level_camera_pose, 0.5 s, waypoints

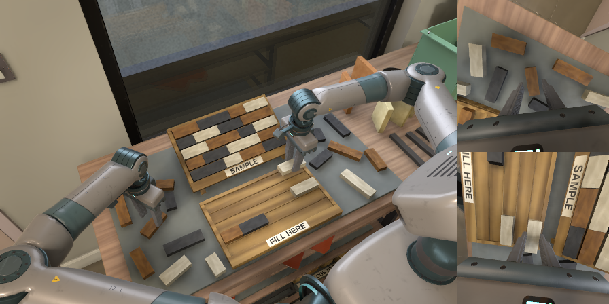R 193 880 684, 0 100 0, -45 0 90, 33. L -251 893 497, 0 100 0, -86 0 51, 49. Base. Camera 957, -2 77 64, 100 2 0
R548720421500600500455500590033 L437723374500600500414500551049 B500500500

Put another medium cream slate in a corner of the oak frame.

R548724421500600500455500589000 L438728374
